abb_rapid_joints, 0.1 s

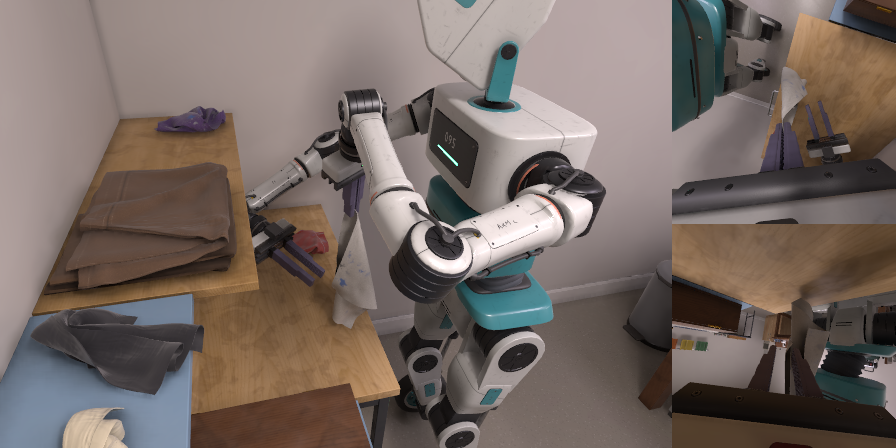R joints 66 13 -89 36 -34 100 63, 424 -19 907, -65 70 -31, -73 -68 0, 29. L joints 91 26 -69 113 -77 91 -152, 346 -3 1097, -6 -32 -95, 87 44 -20, 2. Torso joints 402. Base. Camera 546 756 1575, -18 -81 -55, -98 20 3
T_ROB_R: MoveAbsJ [66.0,13.5,-89.2,35.9,-34.3,99.9,63.3], vmax, fine, tool0;
T_ROB_R: g_MoveTo 28.9;
T_ROB_L: MoveAbsJ [90.8,26.2,-68.6,113.3,-76.7,90.9,-152.0], vmax, fine, tool0;
T_ROB_L: g_MoveTo 2.2;
Set_torso [401.9];
Set_base [0.0,0.0,0.0];

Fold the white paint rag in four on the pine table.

T_ROB_R: MoveAbsJ [65.5,15.2,-89.2,40.0,-34.3,97.6,64.3], vmax, fine, tool0;
T_ROB_L: MoveAbsJ [90.8,26.1,-68.6,113.3,-76.7,90.9,-152.0], vmax, fine, tool0;
T_ROB_L: g_MoveTo 5.5;
Set_base [0.0,-0.1,0.0];
